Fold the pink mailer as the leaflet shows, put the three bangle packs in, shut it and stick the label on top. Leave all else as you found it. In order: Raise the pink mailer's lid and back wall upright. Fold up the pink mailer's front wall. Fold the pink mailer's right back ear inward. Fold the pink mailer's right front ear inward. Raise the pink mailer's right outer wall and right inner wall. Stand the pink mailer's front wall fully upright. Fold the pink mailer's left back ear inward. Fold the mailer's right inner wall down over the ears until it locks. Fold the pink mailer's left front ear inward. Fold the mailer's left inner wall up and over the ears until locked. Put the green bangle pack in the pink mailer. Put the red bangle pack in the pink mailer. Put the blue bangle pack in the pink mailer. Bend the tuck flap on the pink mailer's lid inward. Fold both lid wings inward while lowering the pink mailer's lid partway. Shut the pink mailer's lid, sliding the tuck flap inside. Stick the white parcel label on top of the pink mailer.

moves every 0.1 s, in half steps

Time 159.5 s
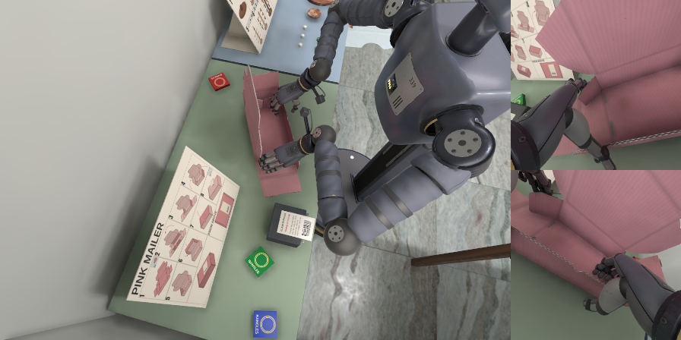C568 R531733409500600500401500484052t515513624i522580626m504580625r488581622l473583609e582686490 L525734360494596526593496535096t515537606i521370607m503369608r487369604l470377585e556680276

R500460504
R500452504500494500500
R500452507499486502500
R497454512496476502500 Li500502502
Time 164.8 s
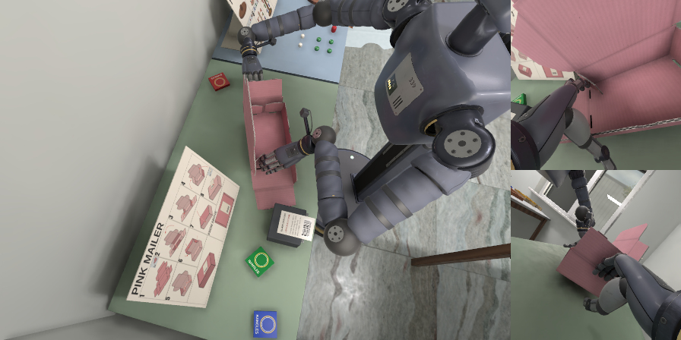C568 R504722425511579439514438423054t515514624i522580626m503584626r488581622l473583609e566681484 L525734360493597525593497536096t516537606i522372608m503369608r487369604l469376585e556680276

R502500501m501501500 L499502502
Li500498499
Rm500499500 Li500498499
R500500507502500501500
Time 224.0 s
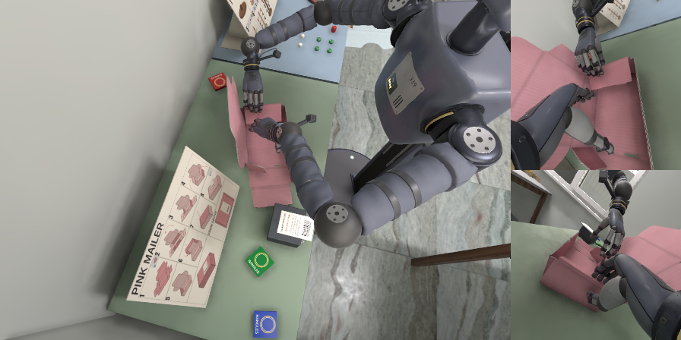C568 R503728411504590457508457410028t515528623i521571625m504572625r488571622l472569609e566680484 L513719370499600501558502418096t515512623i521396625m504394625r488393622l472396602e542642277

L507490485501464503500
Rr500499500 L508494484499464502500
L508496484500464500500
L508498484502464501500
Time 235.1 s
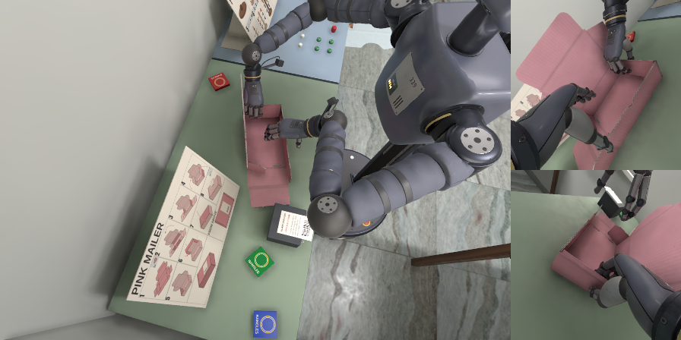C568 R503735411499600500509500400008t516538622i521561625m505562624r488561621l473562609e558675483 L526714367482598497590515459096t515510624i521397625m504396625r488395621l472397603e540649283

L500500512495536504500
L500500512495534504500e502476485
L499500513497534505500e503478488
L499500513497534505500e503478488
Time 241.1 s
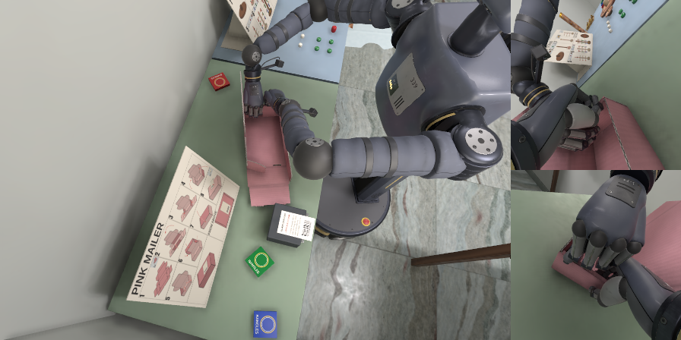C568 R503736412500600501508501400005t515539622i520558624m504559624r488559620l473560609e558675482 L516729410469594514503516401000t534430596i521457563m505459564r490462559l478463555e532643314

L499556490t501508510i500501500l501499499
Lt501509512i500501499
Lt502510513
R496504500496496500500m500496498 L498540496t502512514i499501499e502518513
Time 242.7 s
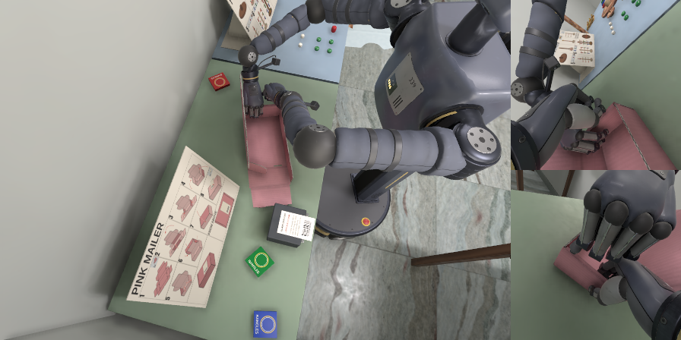C568 R503736411500600500520500402004t516540623i520559625m503558624r489557620l473556609e556675480 L516722411469594512503514401000t535435603i521458563m505459564r490462559l478463554e532633317

hold
L498500499
hold
L502498497
L517480491
L534462486
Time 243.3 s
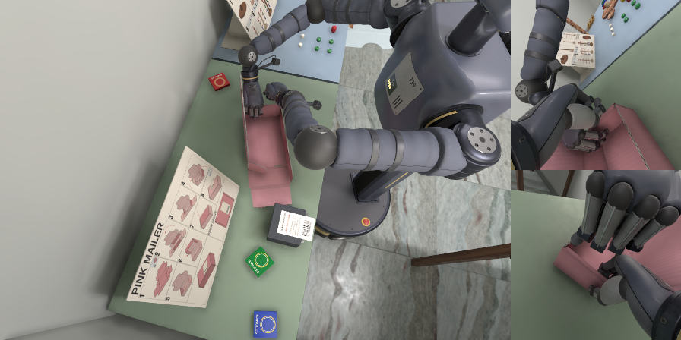C568 R503736411500600500520500402004t516540623i520559625m503558624r489557620l473556609e556675480 L518720410468594512503514401000t535435602i521458563m505459564r490462559l478463554e532632315

Rt500519493 L550462479
L559468472
L562472472499496497500
R502504501 L558472470500492496500
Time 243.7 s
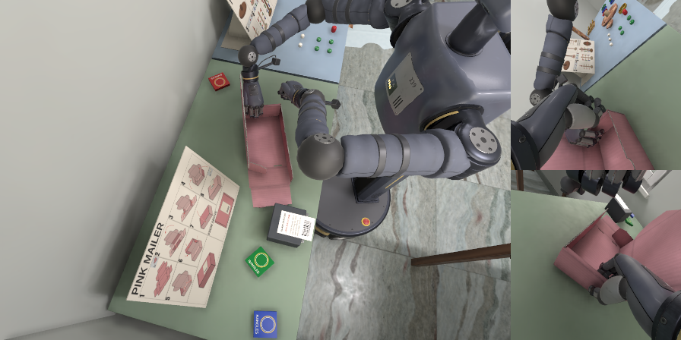C568 R503736411500600500520500402004t516540623i520559625m503558624r489558620l473556609e556675480 L530713405469594512505514401000t535435602i521458563m505459564r490462559l478463554e533628308

R504506512 L546478458501482491500e505510454
R511506525500502500500 L533486445498474487500e506518440
R519504537501504498500 L516496435498470485500e510518441
R523504547501504498500 L502502431499468486500e513510436
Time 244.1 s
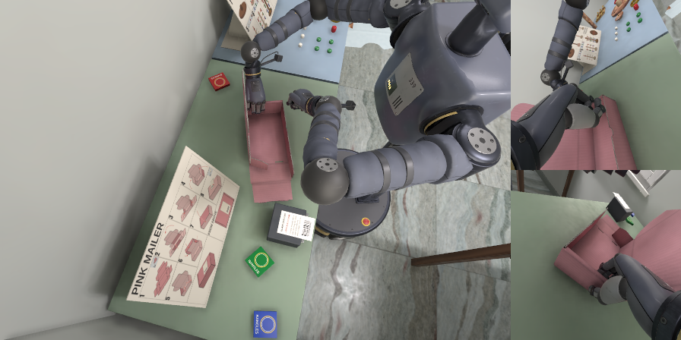C568 R505736417500600501518501402004t515540623i520559625m503558625r489558620l473557609e559674484 L538709391476597506526512404000t535435602i521458563m505459564r490462559l478463554e535631296

R523506551498504499500 L496504430499468486500e517504433
R521506550498504499500 L495504427500470484500e523502435
R522504548500504500500 L495504427500470484500
R524504549 L492506428499470486500
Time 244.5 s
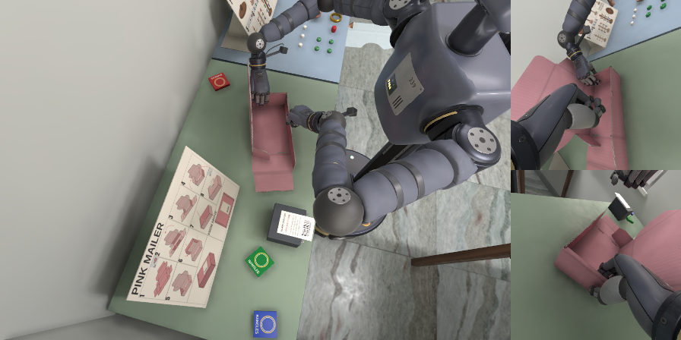C568 R510736428499600500515500401004t515540623i520559625m503558625r489558620l473557609e566671491 L538710375487599502549509413000t535435602i521458563m505459564r490462559l478463554e540632281

R523504551501504498500 L492506428499470486500
R521504546t500514495i500486495m501495498r499500500 L494504429499470486500e535494442
R515504530500502500500t500505498i500495498m500498499r499500500 L494504429498470485500
Rt500499500i500501500m500501500r500501500l500501500 L494504433499472486500
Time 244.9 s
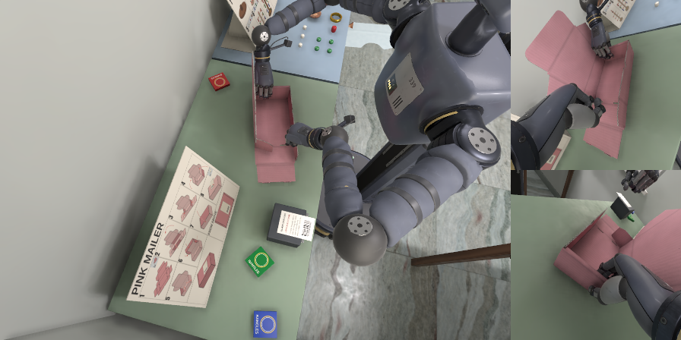C568 R513736435500600500513500401005t515540623i521560625m504559625r488558620l473557609e572669496 L537711361496600501566503425000t535435602i521458563m505459564r490462559l478463554e548632268

Rt500498500i500502500m500502500r501502500l500502500 L497502458501482491500
R500500500t500497500i500503500m500503500r501503500l500504500 L499502486499494497500
R499472502t500496500i500504500m500504500r500505500l500505500
R499442502t500490500i500507500m500506500r500507501l499511500e500470512 L498500503
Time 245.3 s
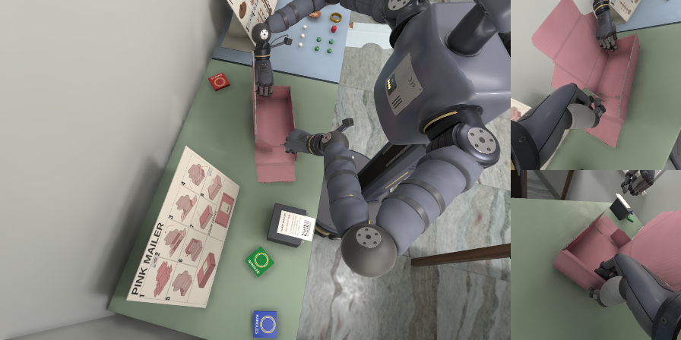C568 R513734435500600500513500401012t515536624i520563625m503562625r489562620l473561609e573668497 L537712355500600501572500431000t535435602i521458563m505459564r490462559l478463554e552632263

R500428500i500504500r499505501l500508500
R502430492r499503501l500506500
R504444474r499502500
R505460454
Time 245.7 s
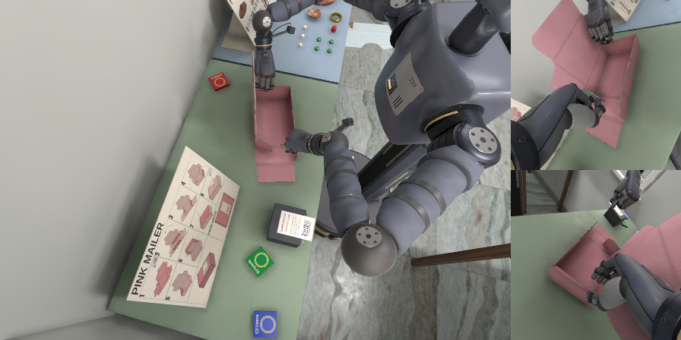C568 R514719432500600500513500401025t515527624i520567625m503567625r487567621l473569609e572662499 L537711355500600501572500431000t535435602i521458563m505459564r490462559l478463554e551632263

R505474438r500501500
R506484436t500499501
R503494460
R501498487i501500500
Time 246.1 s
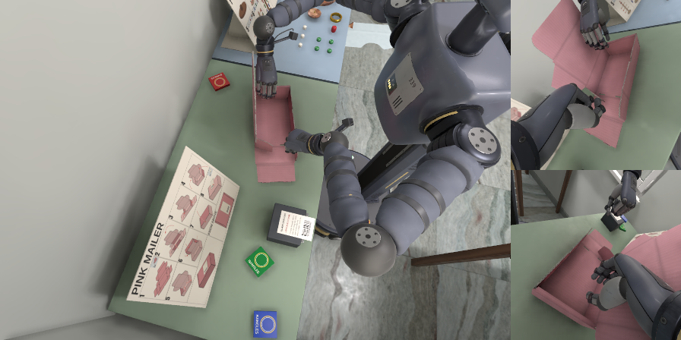C568 R515716421500600501513501401026t515526624i520567625m503567625r487568621l473569609e568664495 L537711355500600501572500431000t535435602i521458563m505459564r490462559l478463554e551632263

hold
hold
hold
hold
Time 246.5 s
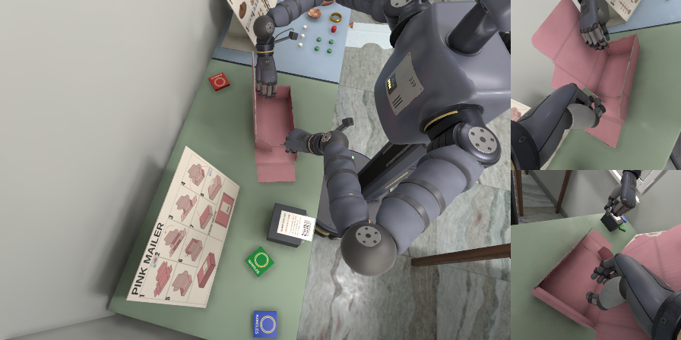C568 R515716421500600500513500401026t515526625i521567625m503567625r487568621l473569609e568664495 L537711355500600501572500431000t535435602i521458563m505459564r490462559l478463554e551632263

R503500499
R505498499
R505498499
hold
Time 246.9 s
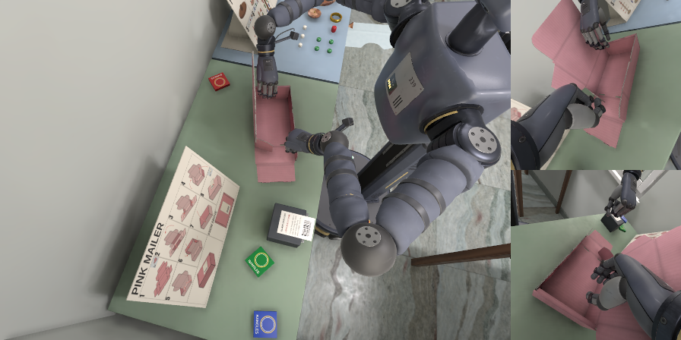C568 R515716421500600500513500401026t515526625i521567625m503567625r487568621l473569609e568664496 L537711355500600501572500431000t535435602i521458563m505459564r490462559l478463554e551632263

hold
hold
Lt500502503i500504507
Lt499517514i500504531m500500502r500500501
Lt495541523i499481555m501499505r500499503l500500501
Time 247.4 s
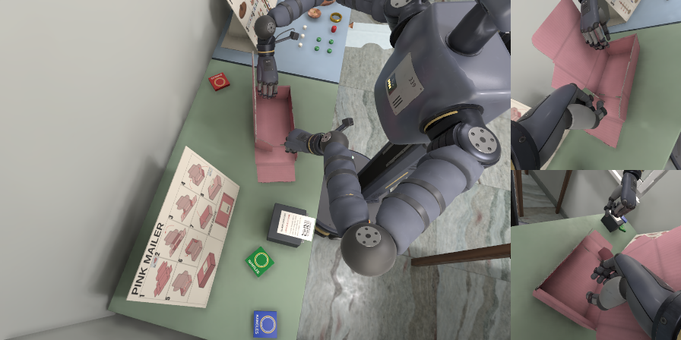C568 R515716421500600500513500401026t515526625i521567625m503567625r487568621l473569609e568664496 L537711355500600501572500431000t535447612i520464583m505459565r490463559l478463554e551632263

Lt484560518i496441553m501499507
Lt482555507i497440530m501497508r500498505l500499504
Lt487538498i496459503m500498505l501499503
Lt493518496i497483496m500498503r500499503
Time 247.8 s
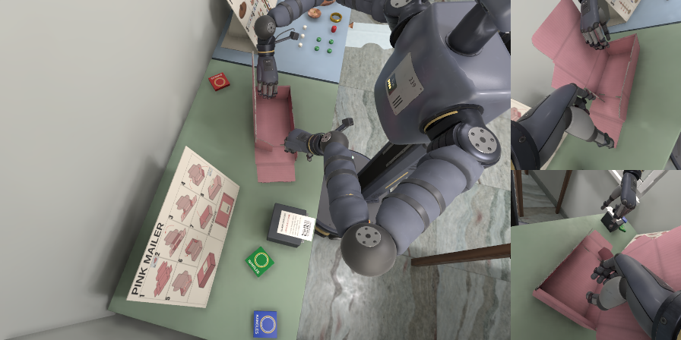C568 R515716421500600500513500401026t515526625i521567625m503567625r487568621l473569609e568664496 L537711355500600501572500431064t517508624i516401626m506457573r490461564l479462558e551632263

Li498492497l501499501
Lm500500501r500499501
Ll500500501
Li500497499l500500501
R501506491t500494500i500506500m501506500r500506500l500506500 L491504492
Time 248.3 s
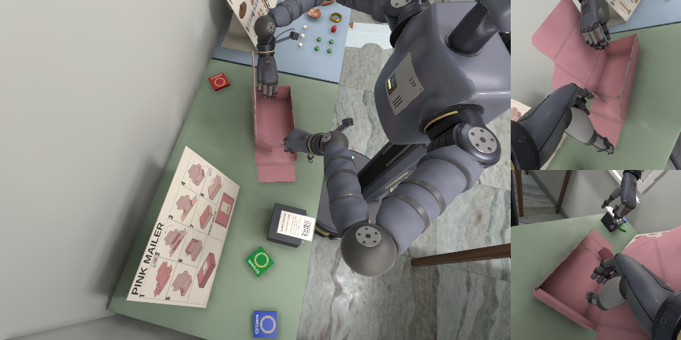C568 R515716421500600500513500401026t515526625i521568625m504567625r487568621l473570609e568664496 L536712355500600501572500431070t515512623i515397625m506457574r490460566l479461559e551632263

R503524469500504500500t500486500i500514500m501515500r500513500l500515500 L461514472500502500500
R505546454500508500500t500479500i500521500m500518501r500516501l500521499 L432524454500504500500
R506564464500510500500t500475500i500525500m500522501r500519501l500522496 L421530445500506500500
R502574480500510500500t500474498i500525499m500525500r500526500l500518493 L425538450500506500500e511504490
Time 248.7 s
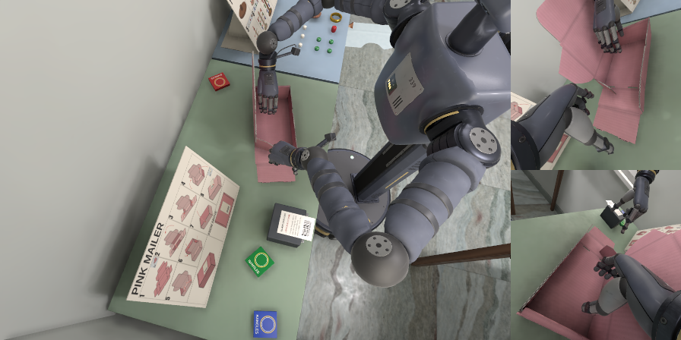C568 R516727413500600500507500400078t515500625i521595626m504591626r487590623l472596607e567669493 L522717345500600500570500428071t515512623i515396624m506457574r490460566l479461559e555630259

R501578494500508500500m500519499r500521499l500510495e502524489 L440556468500506500500e497526501
R500574500l499507496 L455576485e483546516
R499556502 L472588500499502502500
R502540501m500501500 L487582506500502500500
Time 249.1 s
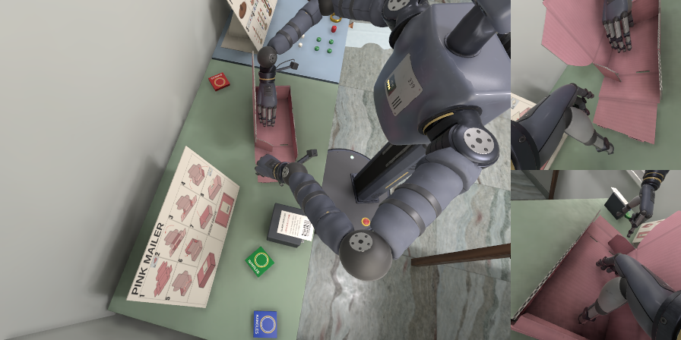C568 R516741413500600500504500400096t515487623i522606624m504606625r487607622l472602604e567675490 L514734342501600500567500426071t515512623i515396624m506457574r490460566l479461559e553639261

R500532500 L497546505
R502532501 L501512503
R505530503
Rm499502502
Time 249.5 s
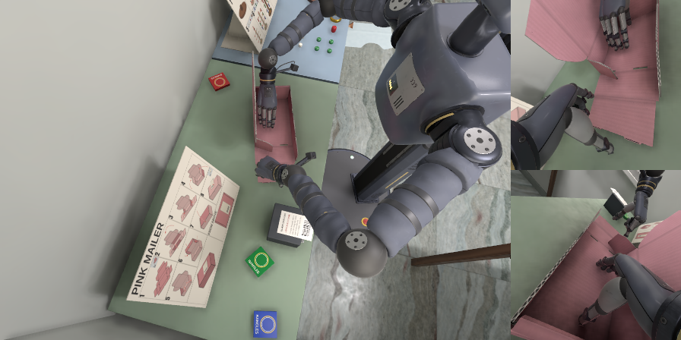C568 R516742413499600497504497400096t514486622i522606624m504605624r487607622l472602604e568676490 L514737343500600500567500426071t515512623i515396624m506457574r490460566l479461559e552644263

R502528504507500497500t501502500m499503502 L496502500500500500500
Rt502502501m499504503
Rm498504503
Rt502503501
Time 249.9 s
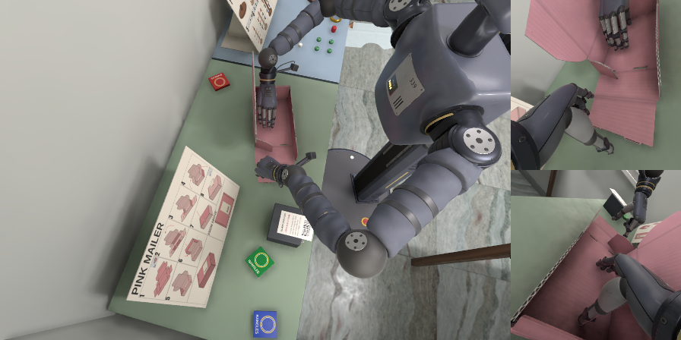C568 R516742413498600497504497400096t514487623i522606624m505604625r487607622l472602603e568676490 L514738343500600500567500426071t515512623i515396624m506457574r490460566l479461559e552644263

Rm498505502 L496502500
Rt502503501m497505502 L493502500
L491502499
Rm497506501
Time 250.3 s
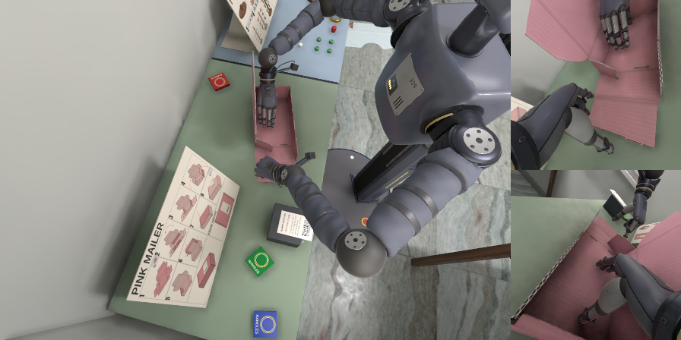C568 R516742413498600496504496400096t515487623i522606624m505605626r487607622l472602603e568676490 L513738343500600500567500426071t515512623i515396624m506457574r490460566l479461559e552644263

Rt502503501
Rm496506501
Rm496506500
Rt502503501m496507500
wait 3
Rt503504500m496507500
Rt503504501
Rm496508500
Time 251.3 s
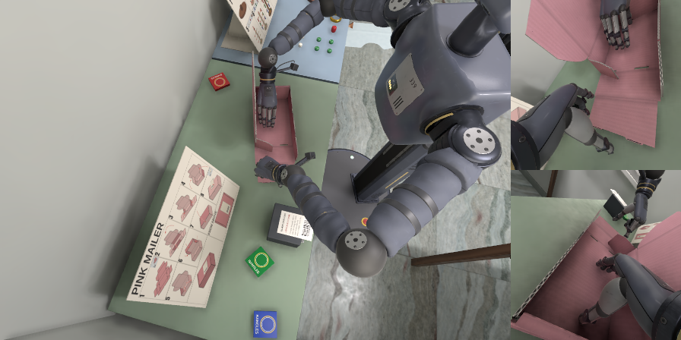C568 R516742413498600497505497400096t514488622i522606624m504606625r487607622l472603603e568676490 L513737343500600500567500426071t515512623i515396624m506457574r490460566l479461559e552644263

Rt503505501
hold
Rt503504501m495508500
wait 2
Rt504504501m496506500
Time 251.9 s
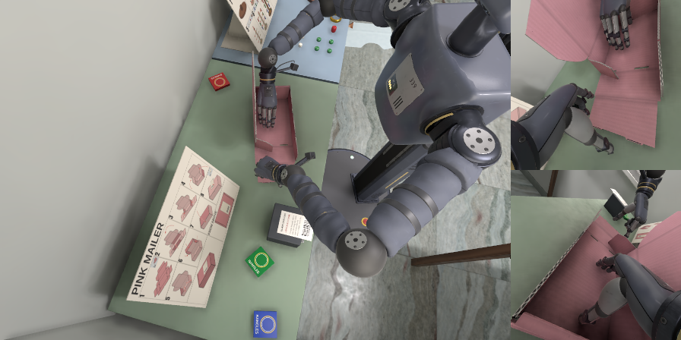C568 R516742413498600497505497400096t515488622i522606624m503610625r487607622l472603603e568676490 L513737343500600500567500426071t515512623i515396624m506457574r490460566l479461559e552644263

hold
Rm498501501
Rm499499501
Rm499498502
Rm499497502
Rm500496502
Rm500495502
Rm500494502
Rm500493502
Rt502505501m500492502
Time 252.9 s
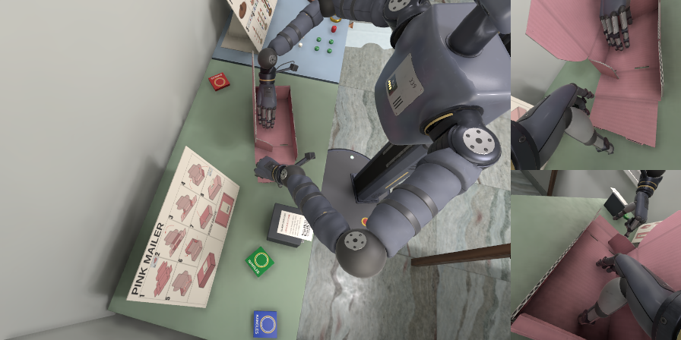C568 R516742413498600498504498400096t516487622i522606624m503611624r487607622l472604603e568676490 L513738343500600500567500426071t515512623i515396624m506457574r490460566l479461559e552644263

Rm500492503
Rm500491503
Rm501490503
Rm501489503
Rt501505501m501488503
Rm501488504
Rm501487504
Rm501486504
hold
Rm501485503
Rt500506501
Rm501484503
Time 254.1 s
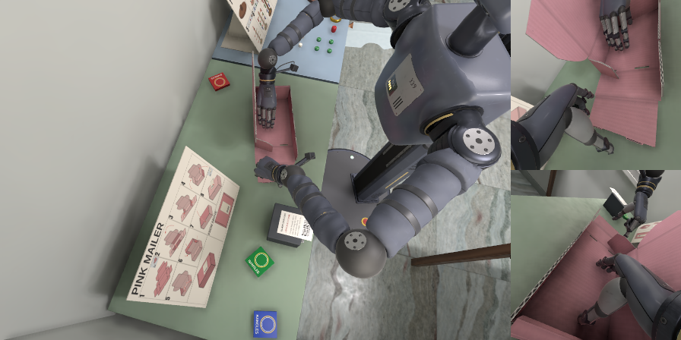C568 R516742412498600497504497400096t516487622i522606624m504609625r487607622l472604603e568676490 L513738343500600500567500426071t515512623i515396624m506457574r490460566l479461559e552644263

hold
Rm501484503
Rm501483503
hold
Rt500505501
Rm501482503
Rt499506501
hold
Rm502481503
L502504515500496500500
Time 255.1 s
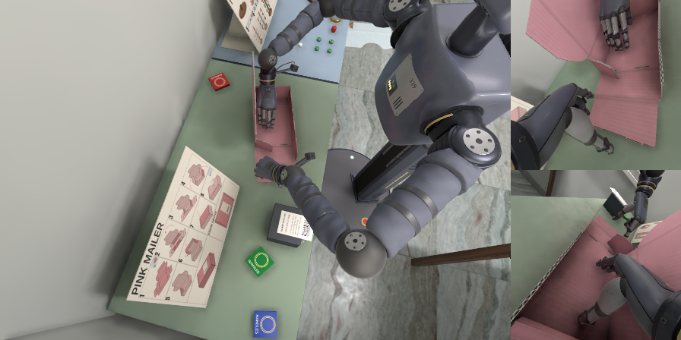C568 R516742412498600497504497400096t516487622i522606624m503608625r487607622l472604603e568676490 L513738343500600500567500426071t515512623i515396624m506457574r490460566l479461559e552644263

L516508552500488500500
Rm502481503 L530510574500484500500
Rm502481503 L541504567500490500500e488546532
L543502556500496500500e487528529
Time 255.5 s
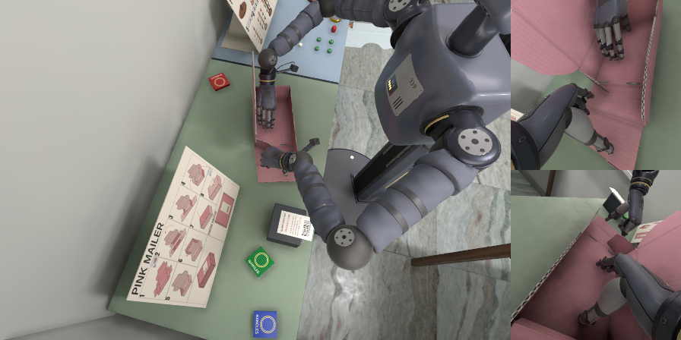C568 R516742412498600497504497400096t516488622i522606624m504608625r487607622l472604603e568676489 L520739355500600500573500432071t515512623i515396624m506457574r490460566l479461559e550654268

Rm502480503 L535502558500494500500
L522502565500490500500
Rt498505501 L503500572500486500500
Rm501480503 L487502572498484499500i500498499e472524570
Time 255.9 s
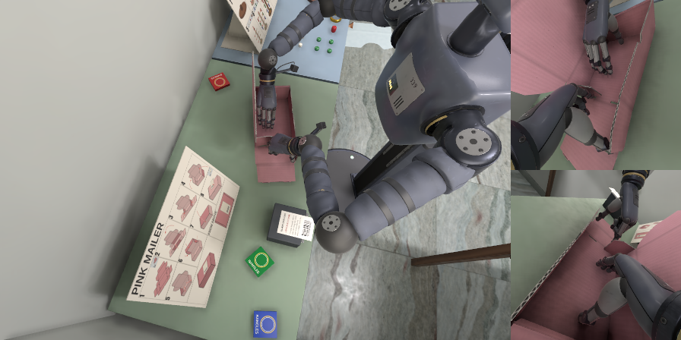C568 R516742412498600497503497400096t516488622i522606624m504607625r487607622l472604603e568676489 L525738367499600500577501436071t515512623i515396624m506457574r490460566l479461559e545661278

L470502566498482499500e473516568
L464502551500484500500i501497499e481512554
L479502527i501495498
Li501494498
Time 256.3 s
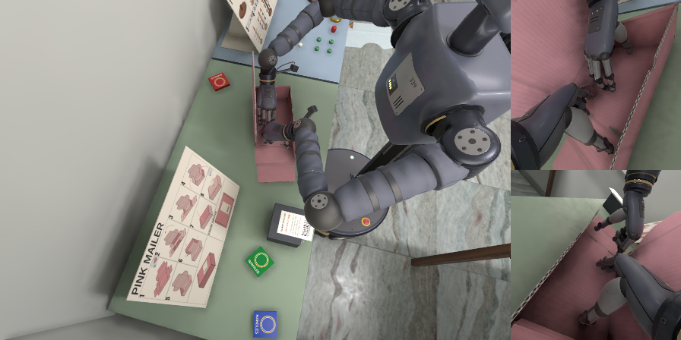C568 R516742412498600497503497400096t515488622i522606624m504607625r487607622l472604603e568676489 L520738380500600500584500446070t515512623i515398625m506457574r490460566l479461559e541663289

Li500493498
hold
Li500495498
hold
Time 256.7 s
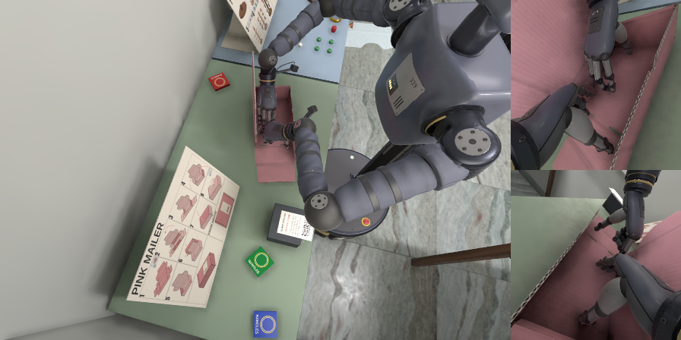C568 R516742412498600497503497400096t515488622i522606624m504607625r487607622l472604603e568676489 L520738379500600500584500446072t515512623i516393623m506457574r490460566l479461559e541663289

hold
hold
Rm502480502 Li500499500
Li499500500
hold
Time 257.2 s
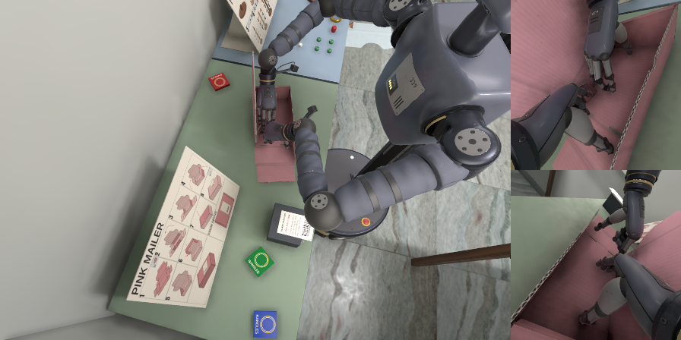C568 R516742412498600497503497400096t515488622i522606624m504607625r487607622l472604603e568676489 L520738379500600500584500446073t515512623i516392623m506457574r490460566l479461559e541663289

Li499501500
Li500501500
hold
L496504502
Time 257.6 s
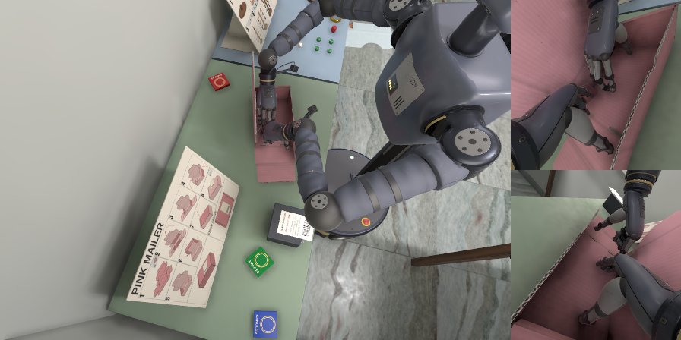C568 R516742412498600497503497400096t515488622i522606624m504607625r487607622l472604603e568676489 L520738379500600500584500446072t515512623i515394623m506457574r490460566l479461559e541663289

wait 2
Rm502479502
hold
Li500501500
Li500502500
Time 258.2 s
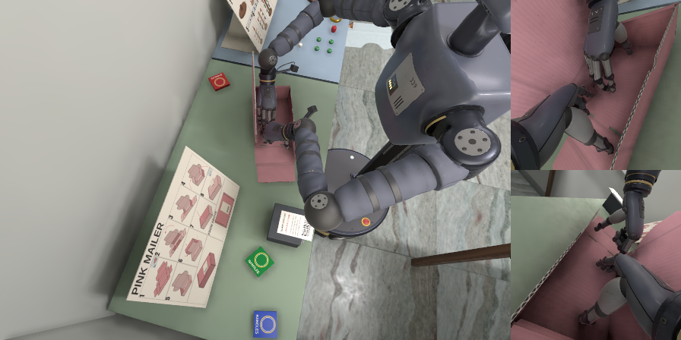C568 R516742412498600497503497400096t515488622i522606624m504607625r487607622l472604603e568676489 L520739379500600500584500446071t515512623i515396623m506457574r490460566l479461559e541664289

Li500503501
Rt498506501 Li500503501
L509502485501506498500i500504501
L528502454500514500500i500504501
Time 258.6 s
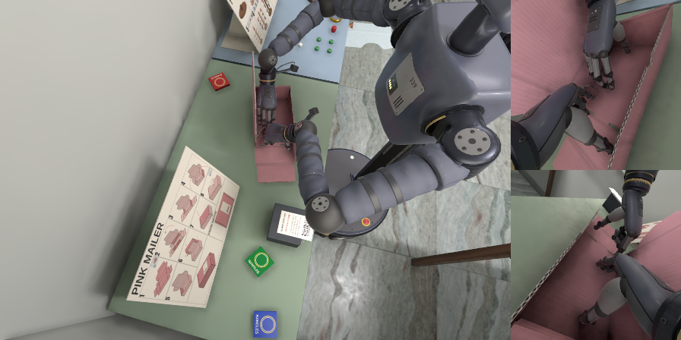C568 R516742412498600497503497400096t515488622i522606624m504605625r487607622l472604603e568676489 L522739377500600500582500443069t515512623i515400625m506457574r490460566l479461559e542663288

Rm502480502 L526502429500520500500i500503501e526476427
L510502417501522498500i500496500e528460423
Rm502484502 L510500415499518497500i500493499
Rm501486503 L529496417
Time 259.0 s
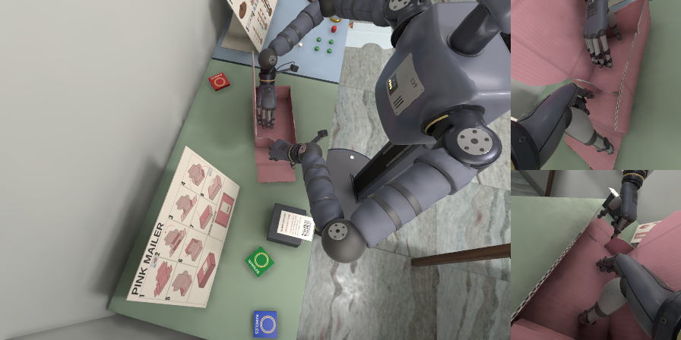C568 R516742412498600497503497400096t515489622i522606624m505599625r487607622l472604603e568676489 L527738358500600500573500432071t515512623i515396624m506457574r490460566l479461559e548657271

Rm501489503 L552496426500502500500i500497499
Rm501491503 L567498435
Rm501492503 L578500449e557504444
Rt498504501m501493503 L585500465e552510457
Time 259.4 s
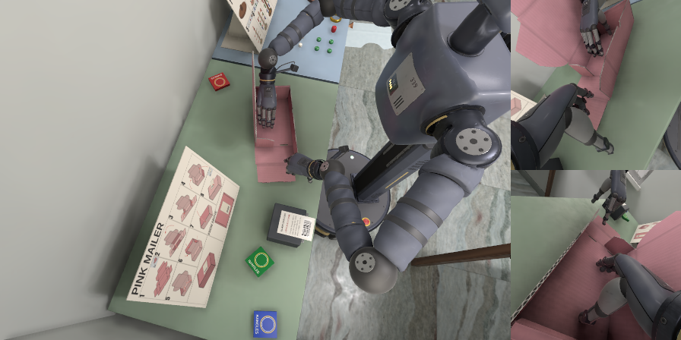C568 R516742412498600496503497400096t515489622i522606624m505600626r487607622l472604603e568676490 L543737345499600501573501432072t515512623i515394624m506457574r490460566l479461559e562656256

Rm501495503 L587502487e538524476
Rm501496503 L586506512e518540501
Rm500497503 L562508537
Rm500499502 L522510556
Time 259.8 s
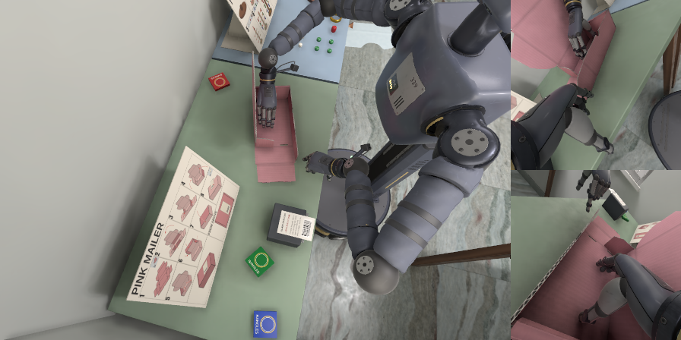C568 R516742412498600496503496400096t515490623i522606624m504600626r487607622l472604603e568676490 L559738350499600501573501432072t515512623i515394624m506457574r490460566l479461559e566664255

Rm500500502 L479510546
Rm501501502 L443506517
Rm500502501 L424502503502500497500e477466507
Rm500502501 L420500512506500494500e471464513
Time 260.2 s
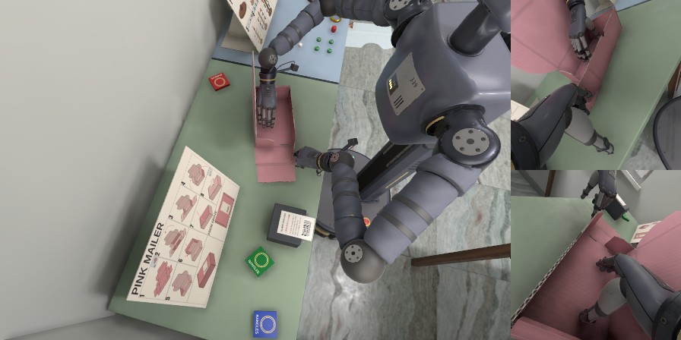C568 R516742412498600497503497400096t515491623i522606624m504601626r487607622l472604603e568675490 L548739354501600501573500432071t515512623i516395624m506457574r490460566l479461559e560664260

Rm500504501 L426500533508500491500
L437500551513500487500
Rt499502500m500505501 L456500562515500486500
Rm500506501 L478500571514500488500i499497499
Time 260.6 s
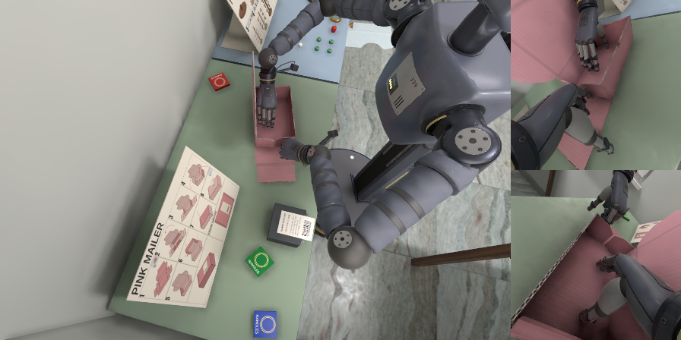C568 R516742413498600497503497400096t515491623i522606624m504602626r487607622l472604603e568675490 L537739366510599511573500432071t515512623i515396624m506457574r490460566l479461559e552661267

Rt500502501m500507501 L506502571511500490500e474522550
Rm500508501 L530502567i500497499e480530549
L532502547
Rm500509500 L516502524
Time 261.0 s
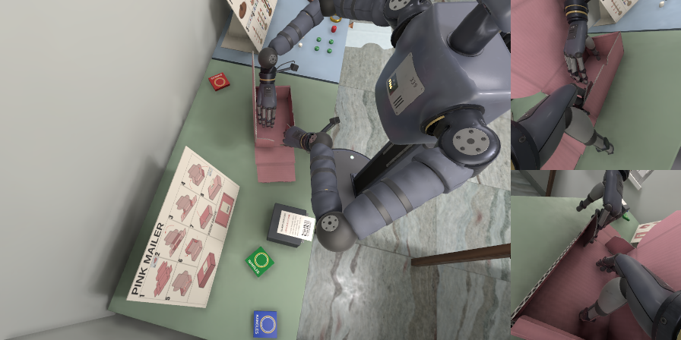C568 R516742413498600497503497400096t515492623i522606624m504602626r487607622l472604603e568675490 L541739377513598514573500432072t515512623i514393623m506457574r490460566l479461559e548666277

Rm500510500 Li501499500
Rt500500499m500511499
Rm499512499 Li501500500m500499501
Rt500501500m499512499
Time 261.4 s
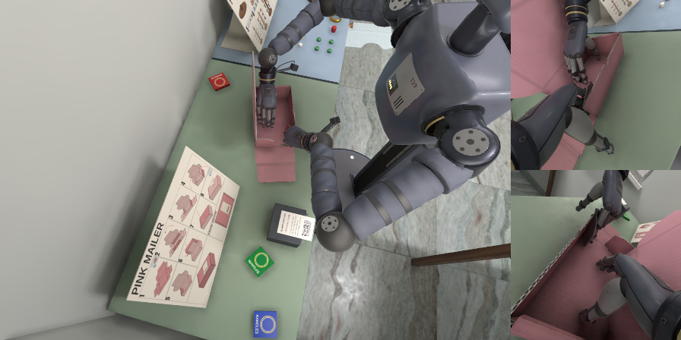C568 R516742413498600497503498400096t515492623i522606624m505603625r487607622l472604603e568675490 L542739378513598515574500432072t515512623i515394624m506457574r490460566l479461559e548667277

Rt500500501m499513499 Li501500500
Rt500500501
Rt501501500 Lm500498501
Rt501501500
